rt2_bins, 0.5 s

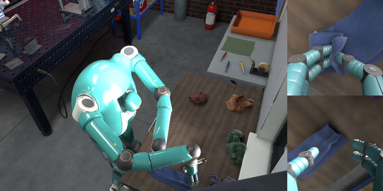R 560 -202 879, 1 0 -100, 71 -71 0, 58, tips 0 -38 146, 12 37 147, -12 37 147. L 370 -159 815, -9 15 -98, 53 -83 -17, 0, tips 0 7 143, 12 -9 145, -12 -8 145. Base. Camera 658 -836 2078, -33 63 -70, 91 42 -4

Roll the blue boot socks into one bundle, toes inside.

0 128 128 128 128 128 128 139 128 128 128 128 128 128 128 128 128 130 126 125 128 128 128 255 128 129 129 128 127 129 128 128 128 128 128 128
